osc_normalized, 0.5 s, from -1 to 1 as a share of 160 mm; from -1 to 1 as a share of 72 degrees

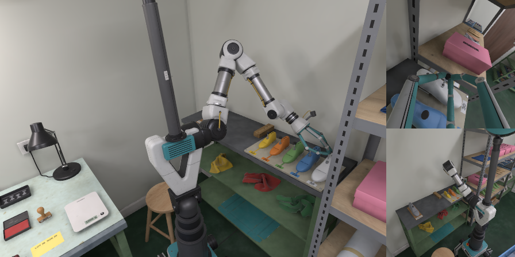R -242 -633 119, -81 -23 -55, -24 97 -5, 7, tips 0 -19 200, 5 3 199, -5 3 198. Base. Camera -764 304 813, 78 -39 -49, -49 -87 -9

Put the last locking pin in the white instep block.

[-0.004, 0.006, -0.033, 0.000, 0.000, 0.000, 1.00, 0.000, 0.000, 0.000, 0.000, 0.000, 0.000, 0.000, 0.000, 0.000, 0.000, 0.000, 0.000]
